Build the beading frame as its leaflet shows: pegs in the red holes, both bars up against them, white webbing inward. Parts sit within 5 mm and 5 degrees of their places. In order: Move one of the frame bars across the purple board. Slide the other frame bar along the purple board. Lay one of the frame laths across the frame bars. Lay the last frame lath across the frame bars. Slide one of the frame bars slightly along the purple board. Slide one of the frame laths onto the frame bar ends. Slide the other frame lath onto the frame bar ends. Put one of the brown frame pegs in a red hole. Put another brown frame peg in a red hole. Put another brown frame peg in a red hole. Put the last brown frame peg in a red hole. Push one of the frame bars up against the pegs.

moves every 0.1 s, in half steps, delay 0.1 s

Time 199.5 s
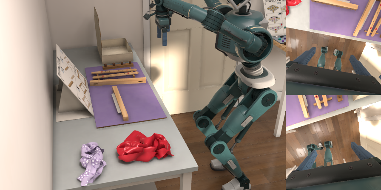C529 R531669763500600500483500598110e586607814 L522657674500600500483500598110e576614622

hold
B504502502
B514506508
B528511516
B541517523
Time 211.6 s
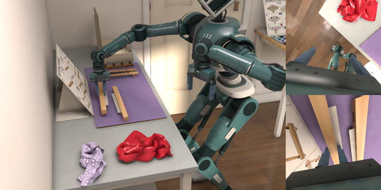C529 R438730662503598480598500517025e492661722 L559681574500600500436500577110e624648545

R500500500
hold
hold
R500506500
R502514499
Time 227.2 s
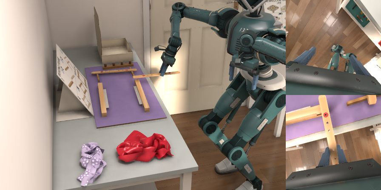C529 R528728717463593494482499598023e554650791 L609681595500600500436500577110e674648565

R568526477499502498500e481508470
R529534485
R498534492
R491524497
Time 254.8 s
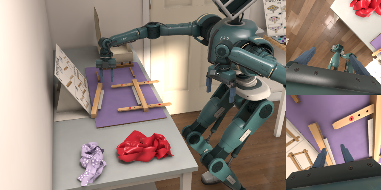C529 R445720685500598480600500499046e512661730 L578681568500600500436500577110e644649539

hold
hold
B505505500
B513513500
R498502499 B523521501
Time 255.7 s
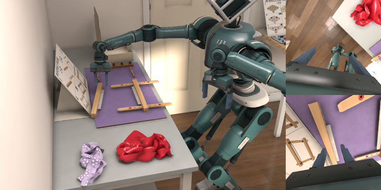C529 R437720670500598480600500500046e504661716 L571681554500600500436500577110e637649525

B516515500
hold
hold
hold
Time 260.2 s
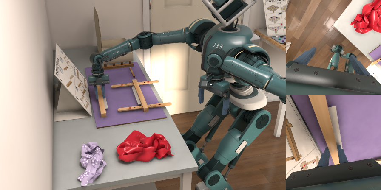C529 R437733660504598480598500520025e500667706 L567681545500600500436500576110e632649516

hold
R502500499500500500512
hold
hold
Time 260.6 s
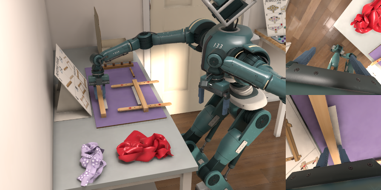C529 R437733660504598480598500520036e500667707 L567681545500600500436500576110e632649516

hold
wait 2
R504482499
R509464495500498500500
R526452488501494502500
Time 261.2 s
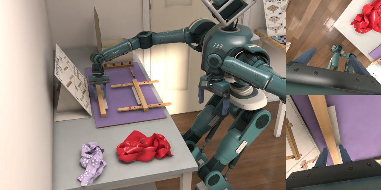C529 R438729660504598480598500520037e500666708 L567681545500600500436500576110e632649516

R544456478503488503500
R549474477507472510500
R548492479512454517500
R548502479515442521500
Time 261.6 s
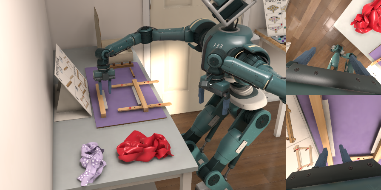C529 R447723655499599486592506540037e501661715 L567681545500600500436500576110e632649516

R547502477515440523500
R547502477516438524500
R547502477516440524500
R547502475515440523500
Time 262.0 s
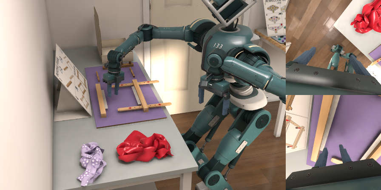C529 R457724650486599495563513577037e501659718 L567681545500600500436500576110e632649516

R547502475515440523500
R547502475515440523500e498486499
R549500475515438523500e499484498
R548500473515440523500e498488494
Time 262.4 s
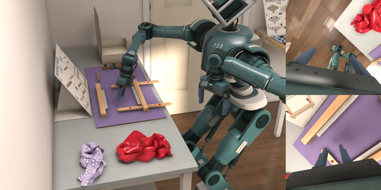C529 R467724645471596496521510597037e501657718 L567681545500600500436500576110e632649516

R548502473515442523500e498492492
R550506472512452519500e497492482
R552512472510464514500
R551516474507478508500
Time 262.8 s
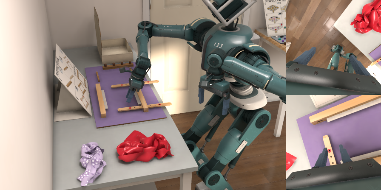C529 R476725639460591493487502599037e501655716 L567681545500600500436500576110e632649516

R544516478
R528512487
R511506495
hold
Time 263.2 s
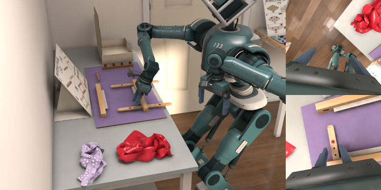C529 R484727635458590492480499598037e500656711 L567681545500600500436500576110e632649516

hold
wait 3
R500516500
R500534500
R500536500
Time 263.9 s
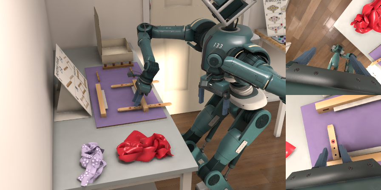C529 R484730635458591492480499598037e500658711 L567681545500600500436500576110e632649516

R500528500
R499518498
R500510500
R500504500
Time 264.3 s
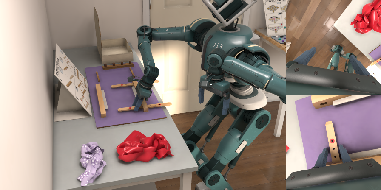C529 R484735635458591492480499598037e500660710 L567681545500600500436500576110e632649516

hold
R500500500500500500478
hold
hold
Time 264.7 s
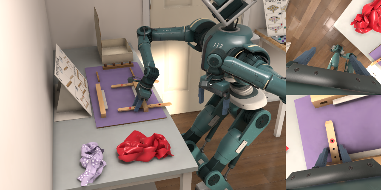C529 R484735635458591492480499598028e500661710 L567681545500600500436500576110e632649516

hold
hold
hold
R500500500500500500490
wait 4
R486500496
R470500492
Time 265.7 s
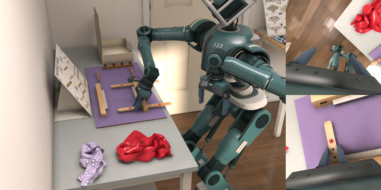C529 R484735635458591492480499598023e500661710 L567681545500600500436500576110e632649516

R453500491
R447500489
R448500488
R460500491
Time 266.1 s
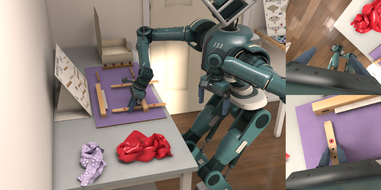C529 R475735634458591492480499598023e500661709 L567681545500600500436500576110e632649516

R475500495
R489500497
hold
hold
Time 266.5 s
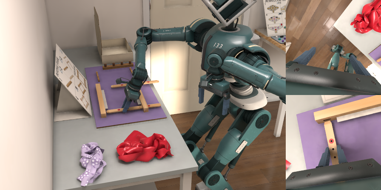C529 R469735632459591492480499598023e499661707 L567681545500600500436500576110e632649516

hold
R498498501
R494498500
R489498499
R487500498
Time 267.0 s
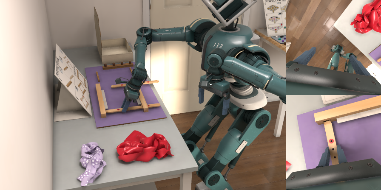C529 R468735632458591492480499598023e499661707 L567681545500600500436500576110e632649516

R482500497
R482500495
R489500497
hold
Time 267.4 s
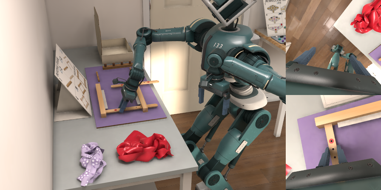C529 R465735632459591492480499598023e499661706 L567681545500600500436500576110e632649516

hold
R496500499
R491500498
R482500495
R473500494
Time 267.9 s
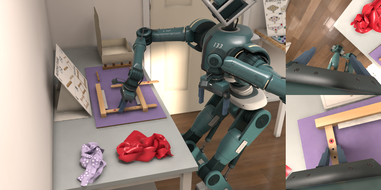C529 R463735631458591492480499598023e499661705 L567681545500600500436500576110e632649516

R464500492
R464500492
R473500494
R486500496
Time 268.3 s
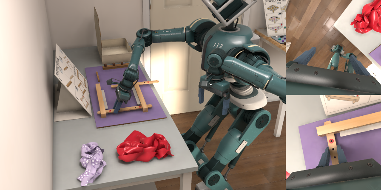C529 R456735630459591492480499598023e499662702 L567681545500600500436500576110e632649516

R495500497
hold
hold
R500500500500500500510
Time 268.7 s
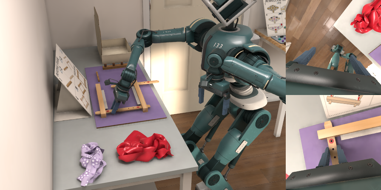C529 R455735629459591492480499598023e499662702 L567681545500600500436500576110e632649516

hold
hold
hold
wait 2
R499482504
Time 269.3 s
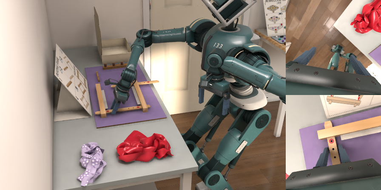C529 R455735629459591492480499598033e499662702 L567681545500600500436500576110e632649516

R502462514
R509452543
R515456577500500500503
R520472607
